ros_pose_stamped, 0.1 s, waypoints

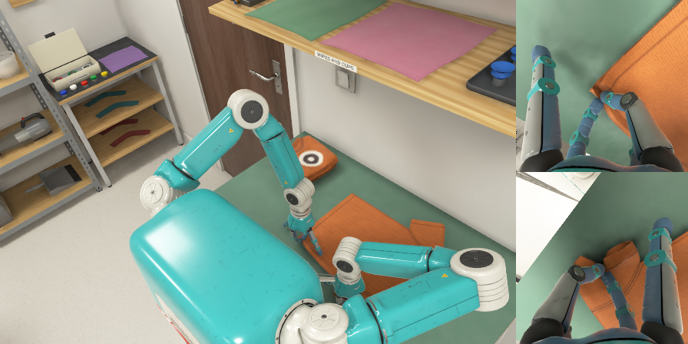R 271 -151 824, -2 0 -100, 100 -8 -2, 0, tips 0 -5 123, 81 0 120, 0 7 123, -75 0 122. L 351 93 818, -3 1 -100, 100 -7 -3, 0, tips 0 7 123, 81 0 120, 0 -6 123, -81 0 120. Base. Camera -205 -507 1895, 43 59 -68, 72 -68 -14
right_pose: {position: {x: 0.2705, y: -0.1508, z: 0.8235}, orientation: {x: -0.733, y: -0.680, z: 0.006, w: 0.007}}
right_gripper: {position: 0.0000}
right_thumb: {thumb_x: 0.0000, thumb_y: -0.0047, thumb_z: 0.1228}
right_index: {index_x: 0.0807, index_y: 0.0000, index_z: 0.1201}
right_middle: {middle_x: 0.0000, middle_y: 0.0069, middle_z: 0.1229}
right_ring: {ring_x: -0.0752, ring_y: 0.0000, ring_z: 0.1217}
left_pose: {position: {x: 0.3507, y: 0.0929, z: 0.8180}, orientation: {x: -0.730, y: -0.683, z: 0.009, w: 0.013}}
left_gripper: {position: 0.0000}
left_thumb: {thumb_x: 0.0000, thumb_y: 0.0066, thumb_z: 0.1232}
left_index: {index_x: 0.0807, index_y: 0.0000, index_z: 0.1201}
left_middle: {middle_x: 0.0000, middle_y: -0.0062, middle_z: 0.1232}
left_ring: {ring_x: -0.0807, ring_y: 0.0000, ring_z: 0.1201}
base: {forward: 0.0000, left: 0.0000, turn_left: 0.000}

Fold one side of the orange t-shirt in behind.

right_pose: {position: {x: 0.2719, y: -0.1504, z: 0.8355}, orientation: {x: -0.734, y: -0.679, z: 0.006, w: 0.002}}
right_gripper: {position: 0.0004}
right_thumb: {thumb_x: 0.0000, thumb_y: 0.0253, thumb_z: 0.0962}
right_index: {index_x: 0.0858, index_y: 0.0000, index_z: 0.1168}
right_middle: {middle_x: 0.0000, middle_y: -0.0329, middle_z: 0.0806}
right_ring: {ring_x: -0.0754, ring_y: 0.0000, ring_z: 0.1216}
left_pose: {position: {x: 0.3514, y: 0.0926, z: 0.8237}, orientation: {x: -0.731, y: -0.682, z: 0.021, w: 0.024}}
left_gripper: {position: 0.0002}
left_thumb: {thumb_x: 0.0000, thumb_y: -0.0245, thumb_z: 0.0964}
left_index: {index_x: 0.0858, index_y: 0.0000, index_z: 0.1167}
left_middle: {middle_x: 0.0000, middle_y: 0.0328, middle_z: 0.0812}
left_ring: {ring_x: -0.0848, ring_y: 0.0000, ring_z: 0.1172}
